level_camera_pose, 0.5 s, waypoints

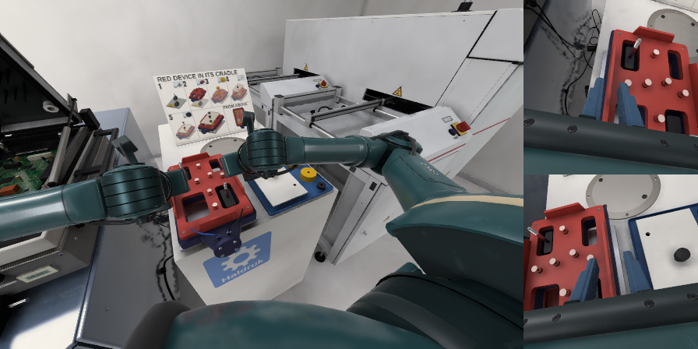R -67 294 386, -36 65 67, 89 0 47, 35. L -232 299 305, -32 64 70, 91 0 42, 20. Base. Head -27 40. Camera 427, 0 65 76, 100 0 0
R483574347464565567589500547035 L442575326468564570591500542020 B500500500 E500500

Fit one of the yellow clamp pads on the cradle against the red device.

R502572362457569559580500560067 L436562322493561579600499509020
